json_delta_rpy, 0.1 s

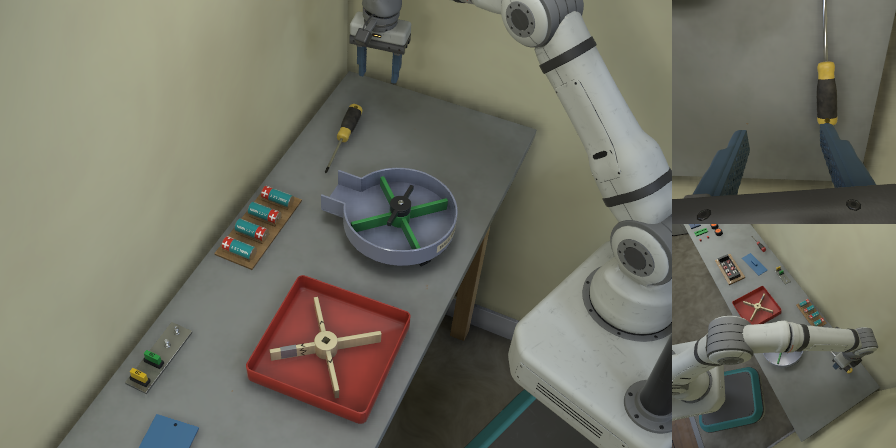R 713 -51 182, 0 0 -100, 89 45 0, 58. Base. Camera -209 954 1268, 48 -46 -75, -69 -72 0

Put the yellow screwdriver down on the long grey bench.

{"done": true}
